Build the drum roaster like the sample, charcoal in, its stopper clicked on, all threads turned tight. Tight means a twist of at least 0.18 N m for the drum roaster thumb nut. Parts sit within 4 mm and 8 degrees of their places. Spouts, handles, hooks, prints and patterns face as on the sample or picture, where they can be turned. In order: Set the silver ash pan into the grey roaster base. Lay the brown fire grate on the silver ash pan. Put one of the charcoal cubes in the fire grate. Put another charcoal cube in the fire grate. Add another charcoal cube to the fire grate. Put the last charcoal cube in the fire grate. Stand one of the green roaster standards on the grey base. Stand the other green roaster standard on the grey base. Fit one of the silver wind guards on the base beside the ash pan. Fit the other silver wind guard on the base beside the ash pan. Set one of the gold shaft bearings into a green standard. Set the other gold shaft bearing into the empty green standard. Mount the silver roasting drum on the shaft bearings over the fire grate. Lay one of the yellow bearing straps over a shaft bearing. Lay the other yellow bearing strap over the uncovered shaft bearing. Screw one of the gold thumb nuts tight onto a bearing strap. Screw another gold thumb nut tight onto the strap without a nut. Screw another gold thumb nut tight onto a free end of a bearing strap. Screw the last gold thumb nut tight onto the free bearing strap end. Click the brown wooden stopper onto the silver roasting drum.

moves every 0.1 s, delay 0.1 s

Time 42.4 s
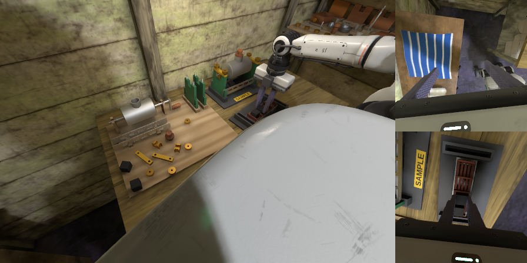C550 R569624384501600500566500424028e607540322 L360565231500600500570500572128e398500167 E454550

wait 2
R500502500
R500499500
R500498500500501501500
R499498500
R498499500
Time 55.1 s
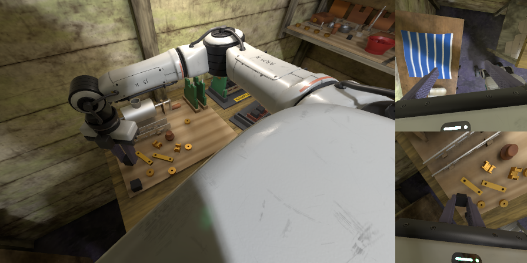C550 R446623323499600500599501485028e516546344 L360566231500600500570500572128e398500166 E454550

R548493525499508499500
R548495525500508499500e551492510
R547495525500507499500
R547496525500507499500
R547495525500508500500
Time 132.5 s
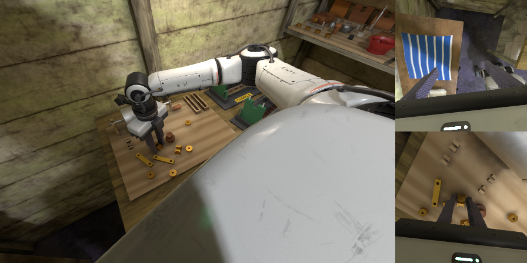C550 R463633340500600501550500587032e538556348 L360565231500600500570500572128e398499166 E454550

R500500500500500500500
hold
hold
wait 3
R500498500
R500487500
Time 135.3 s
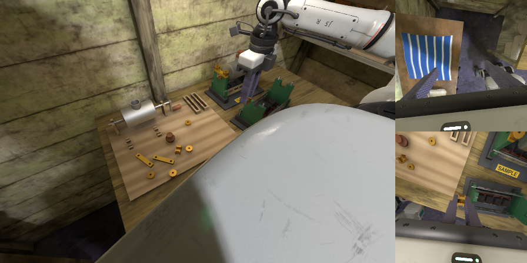C550 R545596366499600500573501569019e606536322 L360565231500600500570500572128e398499166 E454550

R518512506
R507510503
hold
R500500500
hold
hold
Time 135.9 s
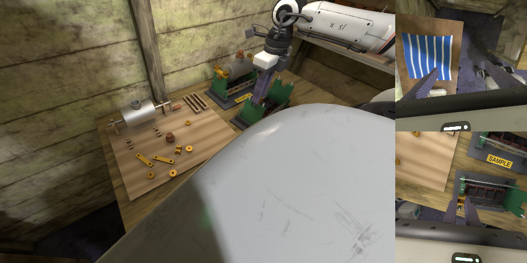C550 R555600369500600500575500566019e609536317 L360565231500600500570500572128e398499166 E454550

R499501500
R499503499
R500504499501500501500
R500505500
R500506500500500500500
R500506500
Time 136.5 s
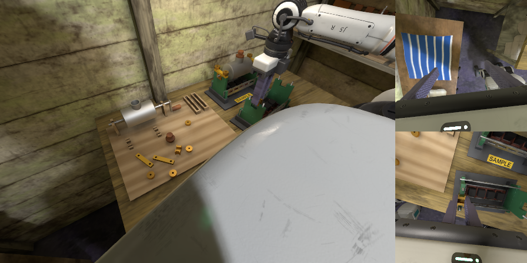C550 R555601369499600501575500566019e610536317 L360565231500600500570500572128e398499166 E454550

R500500501
hold
hold
R500500499
hold
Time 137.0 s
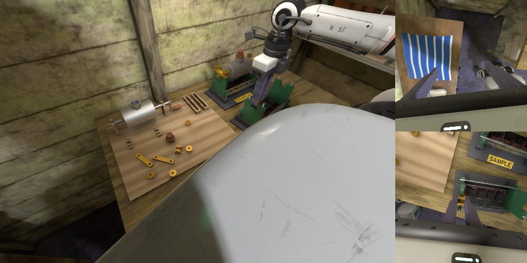C550 R555601369499600500575500566019e610536317 L360565231500600500570500572128e398499166 E454550

hold
hold
R501499500
R501498500
R500497500
R500498500
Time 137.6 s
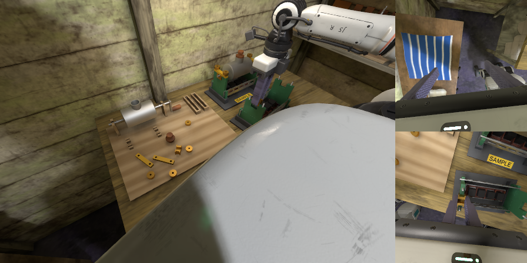C550 R555601369499600501575500566019e610536317 L360565231500600500570500572128e398499166 E454550

R500501500
R501503500
R501504500500501500500
R500505500
R500507500
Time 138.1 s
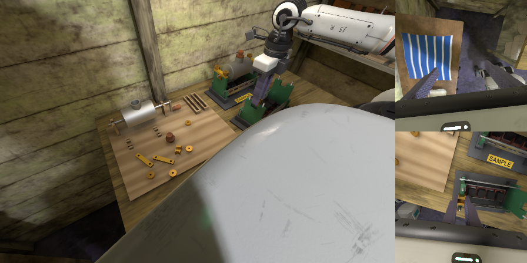C550 R555601369499600501575500566019e610536317 L360565231500600500570500572128e398499167 E454550

R500500501
hold
hold
R501500499
hold
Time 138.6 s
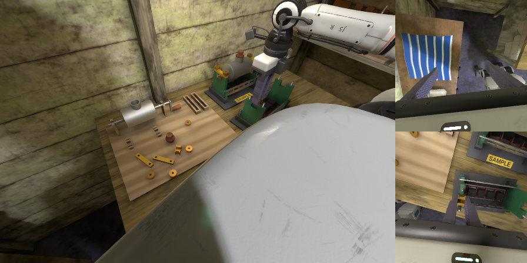C550 R555601369499600501576500565019e610536317 L360565231500600500570500572128e398499166 E454550

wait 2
R500499500
R500498500
R499498500500499500500
hold
R499502500
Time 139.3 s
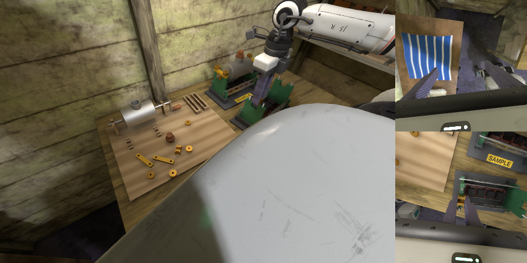C550 R555601369499600501575500566019e610536317 L360565231500600500570500572128e398499166 E454550

R499504500
R500505500
R500504500
R500504500
R500505499
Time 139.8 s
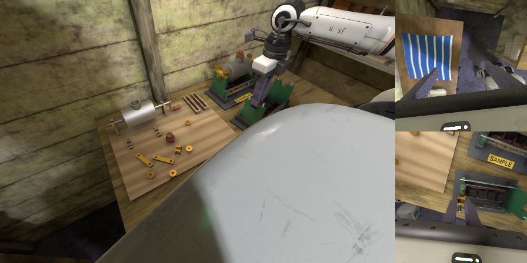C550 R555602369499600500575500566019e610536317 L360565231500600500570500572128e398499166 E454550

R500505499
R500505500
R500505500
R500504500
R500504500
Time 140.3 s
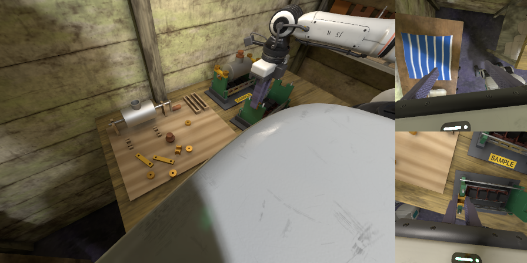C550 R555605369499600501575500566019e610535317 L360565231500600500570500572128e398499166 E454550

R500504500
R500503500
hold
hold
R500500500
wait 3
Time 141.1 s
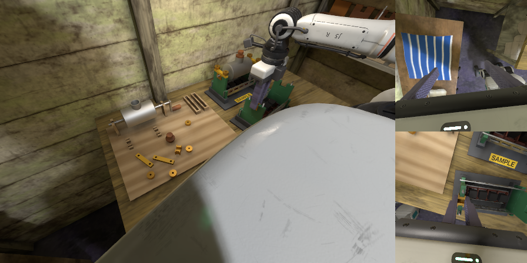C550 R555606369499600501575500566019e610535317 L360565231500600500570500572128e398499166 E454550

R500500500500500500510
hold
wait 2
R500496500
R500484500
R494477497500502500500
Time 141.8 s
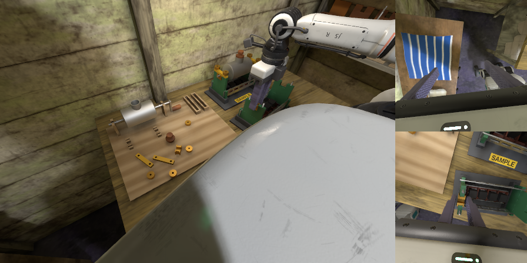C550 R555606369499600501575500566029e610535317 L360565231500600500570500572128e398499166 E454550

R479483489500507500500
R464494482500512500497
R457507479500515499500
R454515478499516500500
R454518479499516501500
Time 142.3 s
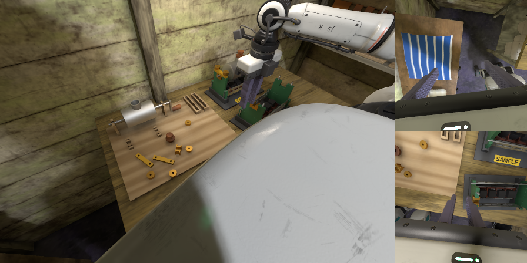C550 R541600362500600501585499553026e606536323 L360565231500600500570500572128e398499167 E454550

R454518478500516500500
R454517478500516500500
R454517478500516501500
R454517478500516501500
R455517478500516500500e459510523
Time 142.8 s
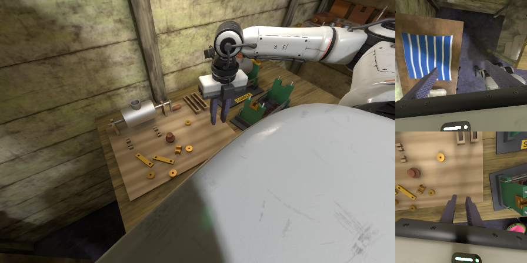C550 R516610350500600501597500526026e590542337 L360565231500600500570500572128e398499166 E454550

R455518478500516500500
R454517479500516501500
R455518478499516501500
R460517481500515501500
R472518486500510501500
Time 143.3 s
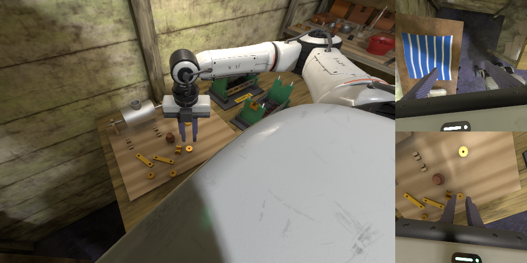C550 R491620338501600500600499496026e565549347 L360566231500600500570500572128e398499166 E454550

R484515492500505501500
R494508498
R499502500500501500500
hold
hold
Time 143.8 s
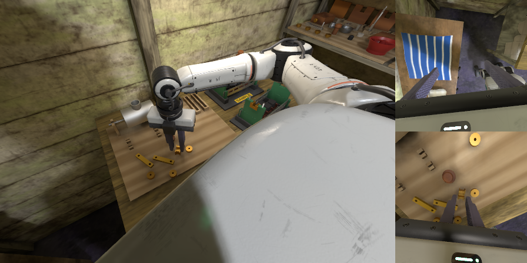C550 R483626335500600500599500486026e556553348 L360566231500600500570500572128e398499166 E454550

hold
R500507501500499501500
R500515501
R500518500
R500515500
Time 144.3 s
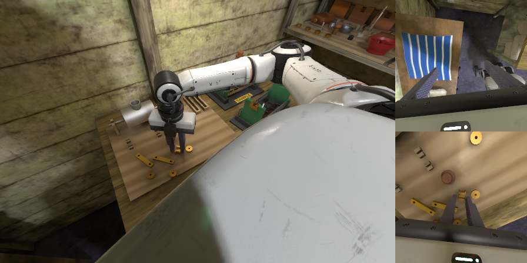C550 R483630335500600500599500486026e557555348 L360566231500600500570500572128e398499166 E454550

R500509500
hold
hold
R500500500500500500485
hold
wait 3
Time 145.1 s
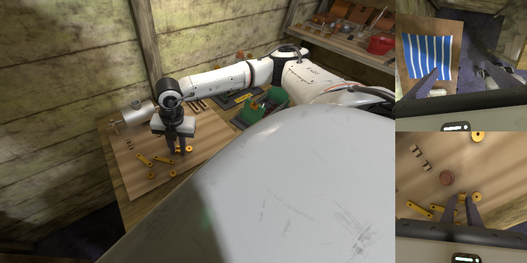C550 R483633335500600500599500486026e556556348 L360566231500600500570500572128e398499166 E454550

hold
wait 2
R500497500
R500486500
R500472500e501486503
R500458500
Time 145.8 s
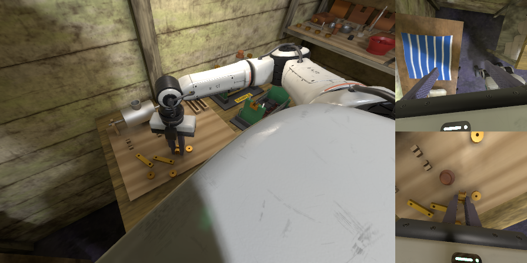C550 R483631335500600500599500486019e557555348 L360566231500600500570500572128e398499166 E454550

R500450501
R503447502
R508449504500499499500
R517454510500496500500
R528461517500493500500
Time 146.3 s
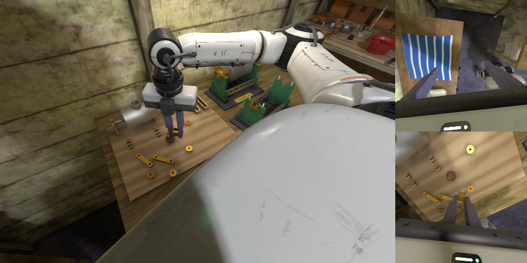C550 R484605336500600500599500487019e558545349 L360565231500600500570500572128e398499166 E454550

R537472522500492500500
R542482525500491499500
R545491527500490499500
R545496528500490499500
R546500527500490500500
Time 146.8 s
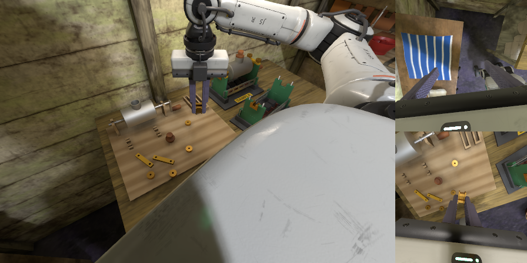C550 R504591348499600500600501503019e578540344 L360565231500600500570500572128e398499166 E454550

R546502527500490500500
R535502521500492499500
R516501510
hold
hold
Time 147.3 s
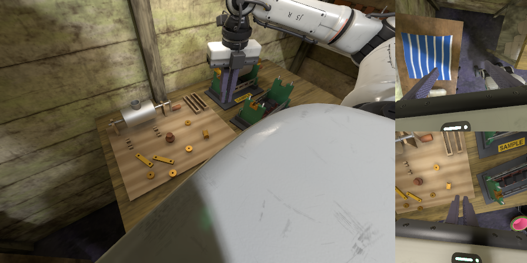C550 R524591359499600499599501517011e593539334 L360565231500600500570500572128e398499166 E454550

R495509498493500499523
R490518497486500498500
R487522497483500497500
R487522497482499496500
R487522496482499496500
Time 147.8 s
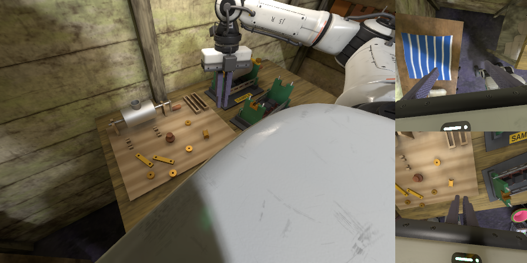C550 R520597358502598482599501517017e586541339 L360565231500600500570500572128e398499166 E454550

R487523496483500497500
R487524497483500497500
R487525497483500497500
R487528497483500496500
R488531497484499496500
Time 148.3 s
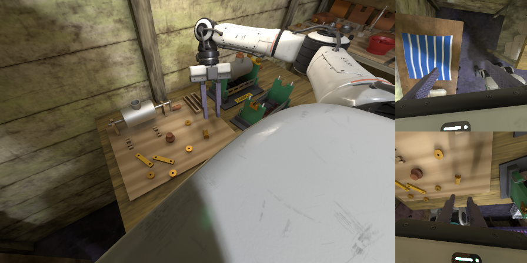C550 R513610356509586450598500518034e568548347 L360565231500600500570500572128e398499166 E454550

R491530498489500498500
R496525499495500499500
R499515500499500500500
hold
R500500501
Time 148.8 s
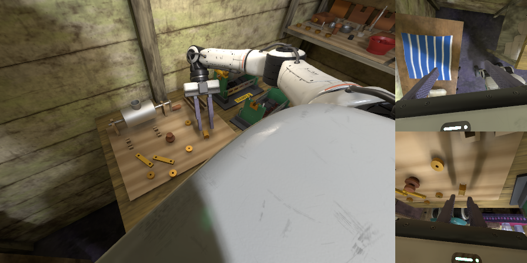C550 R509624355512575435598500519034e554557348 L360565231500600500570500572128e398499166 E454550

hold
hold
hold
R500507500
R500515500
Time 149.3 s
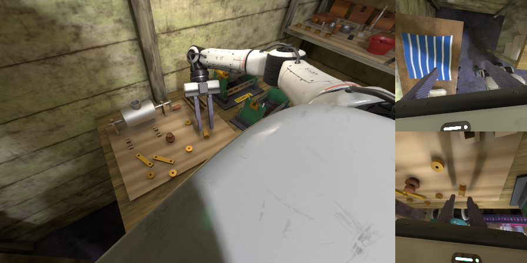C550 R509624355512576436598500518034e554557348 L360565231500600500570500572128e398499166 E454550

R500518500
R500515500
R500509500
hold
hold
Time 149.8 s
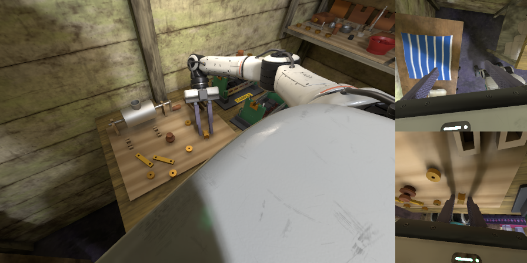C550 R509631355512575436598500518034e552560347 L360565231500600500570500572128e398499166 E454550

R500500500500500500475
hold
hold
hold
hold
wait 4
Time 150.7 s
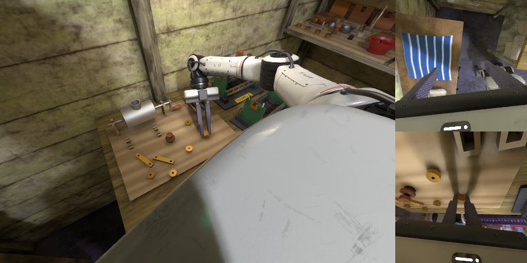C550 R509631355512576436598500518019e552560347 L360565231500600500570500572128e398499166 E454550

hold
R500499500
R500492500503501500500
R499486500508502501500
R498488500513503503500
R497494500516504503500
R497497499517504503500
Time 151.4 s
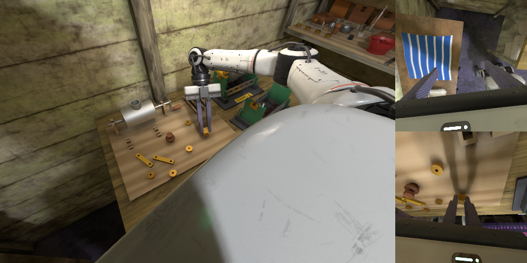C550 R509627355508585447599500515019e560556347 L360565231500600500570500572128e398499166 E454550

R497499499518504503500
R497499499518504502500
R497499499517504502500
R497499500517504502500
R497500500517504501500
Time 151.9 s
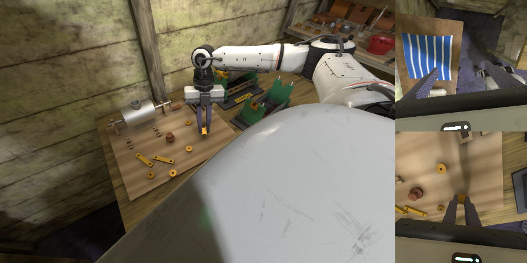C550 R507626355501598479600500507019e575550344 L360565231500600500570500572128e398499166 E454550

R498500499518504501500
R498500499518504500500
R498500500518504500500
R497500500518504500500
R497499499518504500500
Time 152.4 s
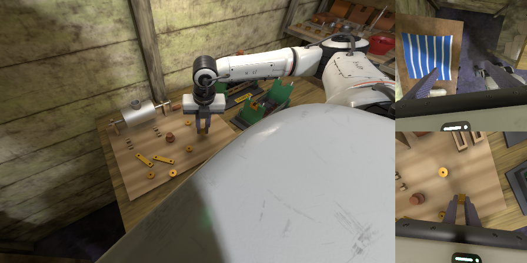C550 R505626355500599513600500500019e580549342 L360565231500600500570500572128e398499166 E454550

R497499499518504499500
R497500500518504499500e484508505
R497500500519504499500
R497499500519504499500
R498499500518504498500
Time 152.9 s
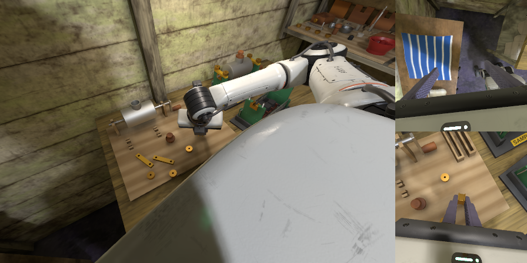C550 R504626354504588547600500492019e573553344 L360566231500600500570500572128e398499166 E454550

R497500501518504498500
R497501500518504498500e465515504
R498503500516504498500e464509504
R498505500513503498500
R499507500507502498500e480505501
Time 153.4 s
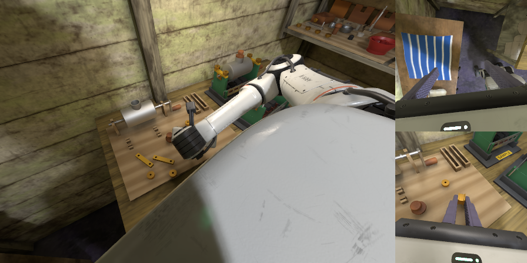C550 R502627354511569572599500485019e557561347 L360565231500600500570500572128e398499166 E454550

R500508500e489499501
R500505500500500500500e496498501
hold
hold
hold
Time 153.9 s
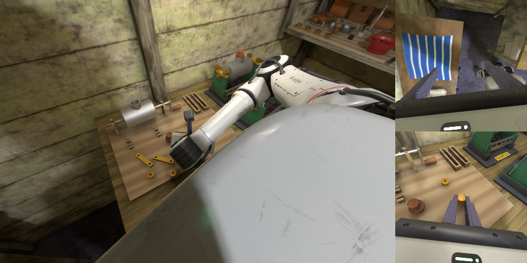C550 R502629354512566574599500484019e551562347 L360565231500600500570500572128e398499166 E454550

hold
R500500500500500500518
hold
hold
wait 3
R500500501496500501500
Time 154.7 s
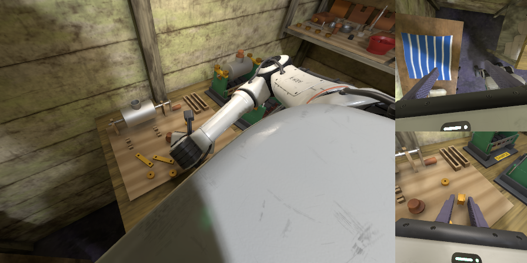C550 R502629354512566574599500484037e551562347 L360565231500600500570500572128e398499166 E454550

R500499501489500502500e514481504
R501498500484500502500
R500499499481500503500
R500499500481500503500
R500499501481500503500
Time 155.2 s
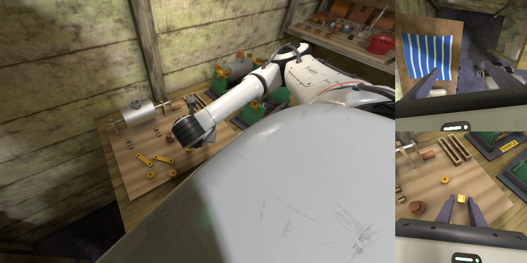C550 R502629354510581558599500484037e560554348 L360565231500600500570500572128e398499166 E454550

R500500500481500503500
R500499500482500503500
R500500499482500503500
R500500500482500503500
R500500500481500503500
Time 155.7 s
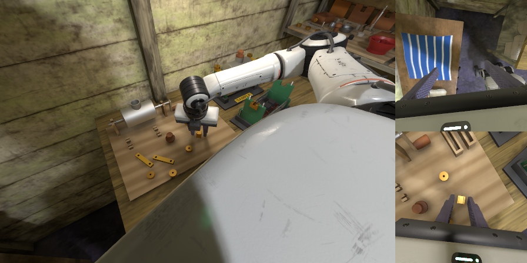C550 R502629354505596527599499484037e572548346 L360565231500600500570500572128e398499166 E454550

R500501499481500503500
R499501499482500503500
R500501499482500503500
R500501500481500504500
R500502499481500503500
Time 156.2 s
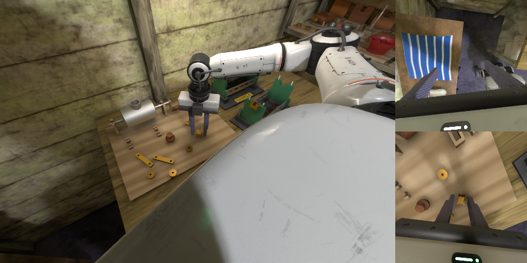C550 R502629354499600492599500484037e575547345 L360565231500600500570500572128e398499166 E454550

R500502499482500503500
R499501499482500503500
R500501499482500503500
R500501499482500503500
R500501500482500503500
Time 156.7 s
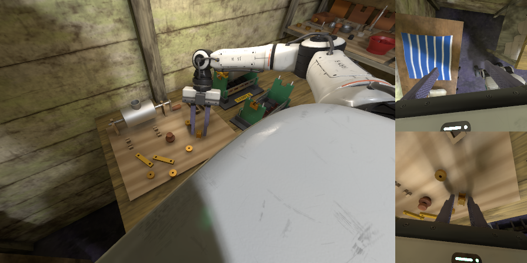C550 R502630354493591458599500484037e570550346 L360565231500600500570500572128e398499166 E454550

R501502500483500502500e477509504
R500501500487500501500
hold
hold
hold
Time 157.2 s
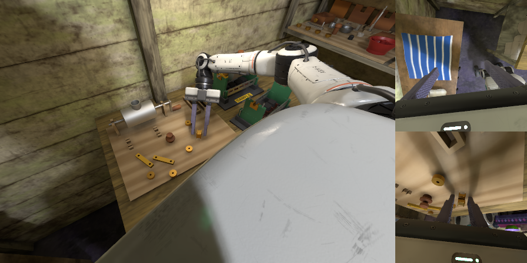C550 R502630354490576436599500484037e560555347 L360565231500600500570500572128e398499166 E454550

hold
hold
R501501500
R501501500500501501472
hold
hold
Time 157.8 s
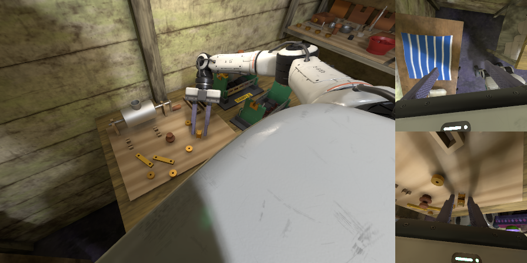C550 R502631354489577437599500483037e561555347 L360565231500600500570500572128e398499166 E454550

R500500500
hold
hold
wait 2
R501498500
R504486501502498499500
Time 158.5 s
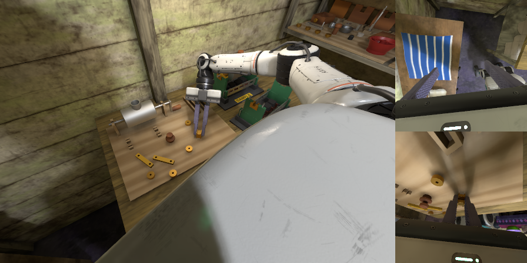C550 R502630354489577437599500483019e561555347 L360565231500600500570500572128e398499166 E454550

R509474503506497499500
R517467507511495499500
R525466509514492499500
R527467510515491499500
R527468510516491499500
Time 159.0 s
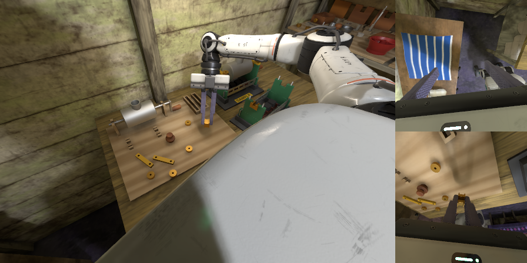C550 R511616357496587451600501493019e571547346 L360565231500600500570500572128e398499166 E454550

R528469509516491499500
R528469509516491500500
R528470510515491501500
R528472511515491501500
R529475513516491501500
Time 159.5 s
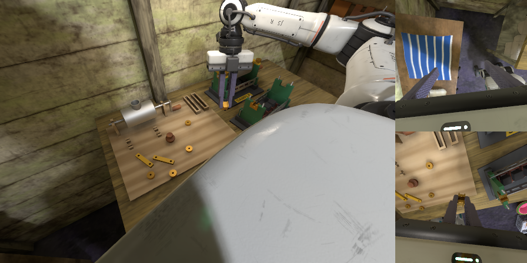C550 R526599363501598480600501510019e588540338 L360565231500600500570500572128e398499166 E454550

R530478514516491502500
R531482515515491503500
R532486517515491504500
R533490519516491504500e531503465
R534493520516491504500e530506462
